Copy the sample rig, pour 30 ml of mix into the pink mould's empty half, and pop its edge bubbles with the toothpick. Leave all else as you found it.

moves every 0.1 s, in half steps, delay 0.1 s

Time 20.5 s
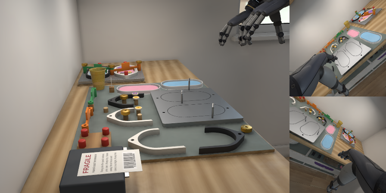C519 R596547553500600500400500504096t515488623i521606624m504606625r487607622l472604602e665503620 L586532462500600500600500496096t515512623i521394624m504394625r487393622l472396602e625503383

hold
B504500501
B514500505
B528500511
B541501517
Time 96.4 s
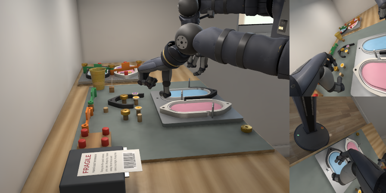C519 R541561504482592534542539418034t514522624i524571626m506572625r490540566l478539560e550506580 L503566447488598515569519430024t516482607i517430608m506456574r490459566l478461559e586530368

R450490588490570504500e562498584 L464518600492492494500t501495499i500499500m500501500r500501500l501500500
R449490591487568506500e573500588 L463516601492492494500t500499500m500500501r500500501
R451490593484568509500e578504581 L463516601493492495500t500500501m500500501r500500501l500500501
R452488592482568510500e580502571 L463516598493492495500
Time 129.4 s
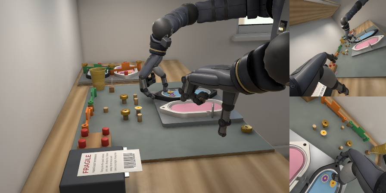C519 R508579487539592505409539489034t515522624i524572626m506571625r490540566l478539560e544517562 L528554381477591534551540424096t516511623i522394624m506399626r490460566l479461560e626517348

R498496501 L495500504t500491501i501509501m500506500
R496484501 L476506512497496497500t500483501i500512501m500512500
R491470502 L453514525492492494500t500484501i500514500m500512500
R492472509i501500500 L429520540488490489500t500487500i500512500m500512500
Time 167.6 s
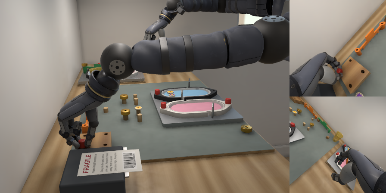C519 R508555566500600500407500464034t515522624i524571626m506571625r490540566l478539560e597508620 L460578396500600500599500485009t515465624i524441625m505443625r490460563l479461557e563522394

Lr500500497l500500498
Lr500500497l500500498
L500496500
L500472500r500499497l500499498
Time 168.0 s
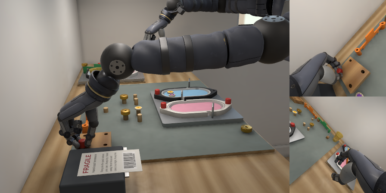C519 R508555566500600500407500464034t515522624i524571626m506571625r490540566l478539560e597508620 L460578396500600500599500485009t515465624i524441626m506443625r490460560l479461554e563522394

L500442500e504466483
L504420502
L509420508500502500500r499499499l500499499
L522444523500510500500
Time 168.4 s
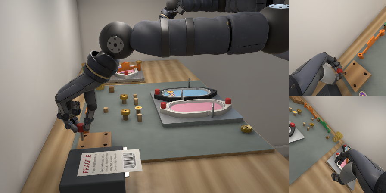C519 R508555566500600500407500464034t515522624i524571626m506571625r490540566l478539560e597507620 L461566396500600500599500485009t515465624i524441626m506443625r490459557l479460552e563516390

L541468538500520500500
L558486555502528499500r500499499l500499499
L572494568502532499500
L577500576502534499500e536504456
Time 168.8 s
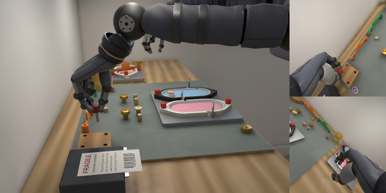C519 R508555566500600500407500464034t515522624i524571626m506571625r490540566l478539560e597507620 L470559405500600500595500469008t514465624i524441626m506444625r490458556l478458551e569514381

L578502578502536499500i497513495m500508496r500499499e534502463
L577500576502536499500e526504472
L578500575502536499500e523508478
L578500575502536499500e517504483
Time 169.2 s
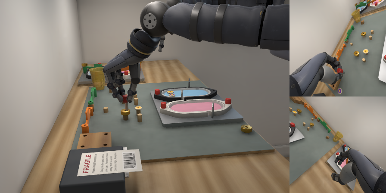C519 R508555566500600500407500464034t515522624i524571626m506571625r490540566l478539560e597507620 L487559422500600500584500446008t514465624i524441626m506444625r490457556l478458551e577515372

L577500576502536499500
L577500576502536499500
L577500576502536499500
L577500576502536499500
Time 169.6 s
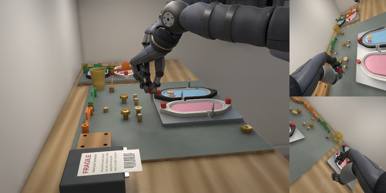C519 R508555566500600500407500464034t515522624i524571626m506571625r490540566l478539560e597508620 L504559438500600500567500426008t514465624i524441626m506444625r490457556l478458551e580516369

L577500576500536500500t502482494i498512496m500506498
L575500575500534500500t502485495i498511496m500505498e492498507
L577500574502534499500t502486495i497510496
L578498575500534497500i497510496
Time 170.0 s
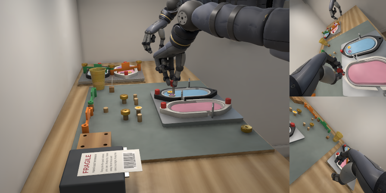C519 R508555566500600500407500464034t515522624i524571626m506571625r490540566l478539560e597508620 L520559454499600500545500411008t514465624i525441626m506444625r490457556l478458551e579517370

L577500576499536498500
L575500575500536500500
L575500575502534499500
L575500575502534499500
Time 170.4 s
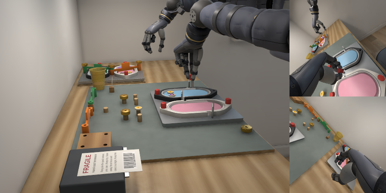C519 R508555566500600500407500464034t515522624i524571626m506571625r490540566l478539560e597508620 L537559471500600500520500402008t514465624i525441626m506444625r490457556l478458551e575518375

L577500574502534499500e467502544
L573500569500532500500
L564500561500530500500
L552510551502524499500
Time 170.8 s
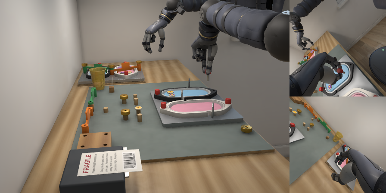C519 R508555566500600500407500464034t515522624i524571626m506571625r490540566l478539560e597507620 L553559486500600500496500400008t514465624i525441626m506444625r490457556l478458551e568519384

L537518537502518499500
L520530520
L508538506
L503526500
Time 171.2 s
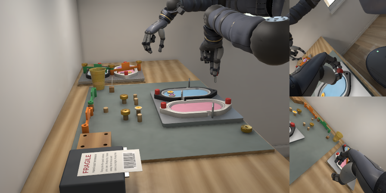C519 R508555566500600500407500464034t515522624i524571626m506571625r490540566l478539560e597507620 L560564493500600500485500401008t514465624i525441626m506444625r490457556l478458551e564522391

L499508498
hold
L500500500
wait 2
L500508500501500502500
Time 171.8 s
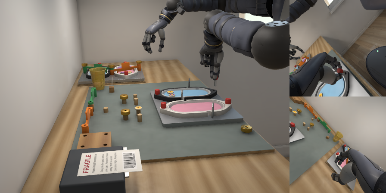C519 R508555566500600500407500464034t515522624i524571626m506571625r490540566l478539560e597507620 L560567493500600500485500401008t514465624i525441626m506444625r490457556l478458551e565524391

L498514501504500502500
L498516501504500502500
L498514501504500502500
L498508501
